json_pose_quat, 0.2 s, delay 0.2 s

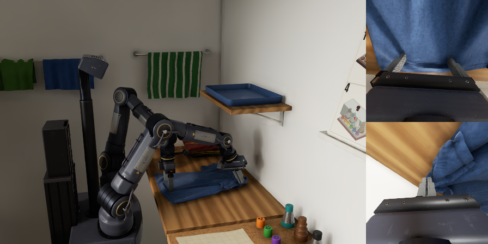R 633 -108 44, 42 0 -91, -64 71 -30, 2. L 313 0 14, 0 0 -100, 1 -100 0, 110. Base. Camera 62 -1448 729, 21 94 -27, 98 -22 -1
{"right": {"position": [0.633, -0.108, 0.044], "rotation": [0.200, -0.373, 0.902, -0.082], "gripper": 0.002}, "left": {"position": [0.313, 0.000, 0.014], "rotation": [0.001, 1.000, 0.003, 0.001], "gripper": 0.110}, "base": [0.000, 0.000, 0.000]}

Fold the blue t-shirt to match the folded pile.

{"right": {"position": [0.637, -0.101, 0.042], "rotation": [0.209, -0.260, 0.941, -0.055]}, "left": {"position": [0.312, 0.000, 0.012], "rotation": [0.000, 1.000, 0.002, -0.002]}}
